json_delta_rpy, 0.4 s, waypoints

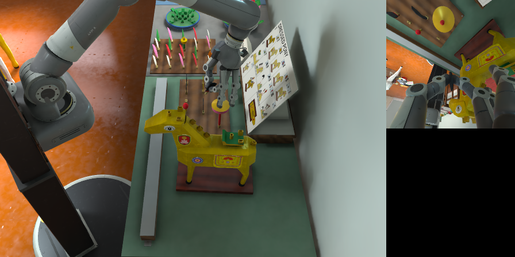R 568 -192 331, -43 4 -90, -3 -100 -3, 0, tips 0 -11 175, 30 95 176, 0 9 177, -30 94 176. Base. Camera -23 -949 1266, 35 52 -78, 82 -57 -1

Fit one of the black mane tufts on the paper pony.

{"arm": {"position": {"x": -48.7, "y": -124.4, "z": 5.0}, "rotation": {"roll": -4.7, "pitch": 14.3, "yaw": -21.4}, "thumb": {"thumb_x": 0.0, "thumb_y": 18.5, "thumb_z": -9.1}, "index": {"index_x": 0.0, "index_y": -0.4, "index_z": 0.2}, "middle": {"middle_x": 0.0, "middle_y": -28.8, "middle_z": -16.2}, "ring": {"ring_x": 0.0, "ring_y": 0.1, "ring_z": -0.1}}, "base": {"forward": 0.1, "left": 0.0, "turn_left": 0.0}}
